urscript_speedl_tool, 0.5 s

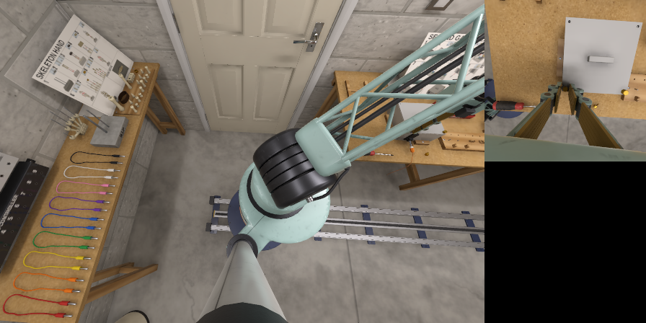R 809 708 444, 0 100 0, 99 0 -13, 20. Base. Head -45 69. Camera 1627, 0 93 36, 100 0 0

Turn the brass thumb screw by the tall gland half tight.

speedl(in_tool([0.000, 0.000, 0.000, 0.00, 0.00, -1.55]), a=5)
rq_move(225)
set_base([0.000, 0.000, 0.000])
set_head([0.00, 0.00])
